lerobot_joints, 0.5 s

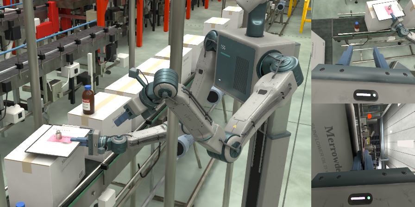R joints 21 -6 66 -102 -31 7, 782 -280 288, 88 -48 2, -2 1 100, 5. L joints 60 18 80 55 -110 -37, 746 267 630, 38 -59 -72, -84 -54 0, 51. Torso joints 796. Camera 1172 1369 1178, -40 -83 -39, -90 42 3
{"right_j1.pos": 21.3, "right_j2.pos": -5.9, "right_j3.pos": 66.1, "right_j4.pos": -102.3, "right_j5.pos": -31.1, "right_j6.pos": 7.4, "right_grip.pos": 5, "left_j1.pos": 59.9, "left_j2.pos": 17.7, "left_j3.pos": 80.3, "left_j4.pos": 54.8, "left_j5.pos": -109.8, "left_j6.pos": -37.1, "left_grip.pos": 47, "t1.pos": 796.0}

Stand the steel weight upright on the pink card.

{"right_j1.pos": 22.2, "right_j2.pos": -5.6, "right_j3.pos": 61.4, "right_j4.pos": -106.0, "right_j5.pos": -32.3, "right_j6.pos": 12.6, "right_grip.pos": 24, "left_j1.pos": 59.8, "left_j2.pos": 17.7, "left_j3.pos": 80.3, "left_j4.pos": 54.9, "left_j5.pos": -109.8, "left_j6.pos": -37.1, "left_grip.pos": 47, "t1.pos": 796.1}
